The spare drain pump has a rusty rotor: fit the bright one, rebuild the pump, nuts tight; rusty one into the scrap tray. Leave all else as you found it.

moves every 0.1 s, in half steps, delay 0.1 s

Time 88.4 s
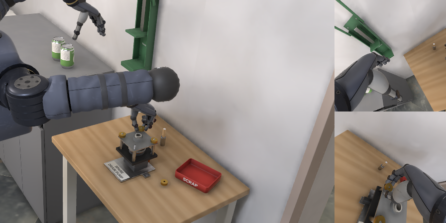C530 R500709576500600499573500569017t516530624i524561625m506562625r491540559l479540553e512623494 L443641619500600500424500435096t515512623i521394624m504394625r487393622l472396602e359621642

R501498498502402501500e505472450
R501500498502408501500
R503500499502432501500r499501499l500501499
R502498501502460501500e486456520
R502498501500476500500
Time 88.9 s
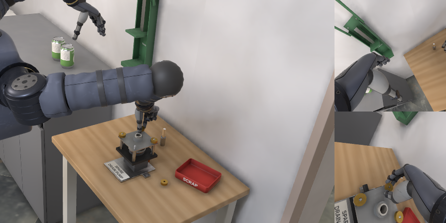C530 R500709576500600500509500600017t515531624i524562625m506563625r490541557l478541552e511612489 L443641619500600500424500435096t515512623i521394624m504394625r487393622l472396602e359621642

R502500501500480500500t500519493r500501499l500501499
R502500501500482500500e482466534
R504498501500482500500e489480519
R504498501500482500500r500502499e502506497
R502498504500480500500e516532477
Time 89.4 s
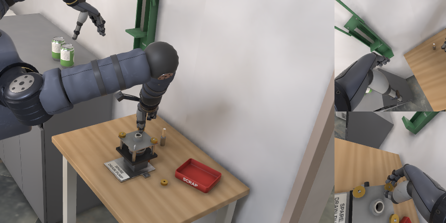C530 R500708576500600500493500600017t515531624i524561625m506563625r490542556l478542551e508606494 L443641619500600500424500435096t515512623i521394624m504394625r487393622l472396602e359621642

R503498502500480500500
R503498502500480500500
R503498502500474500500
R503500502500456500500
R503498502500440500500
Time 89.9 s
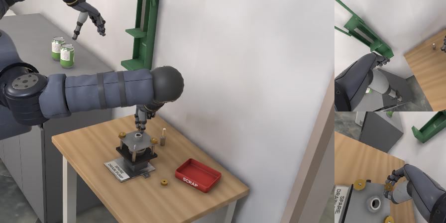C530 R500709576500600499470501595017t515530624i524561625m506562625r490543556l478542551e512618487 L443641618500600500424500435096t515512623i521394624m504394625r487393622l472396602e359621642

R504498501500430500500e504590498 Le500500500
R504500501500416500500
R503500502500402500500
R503500502500396500500e480530588
R502500504499396502500t498520493m500492497
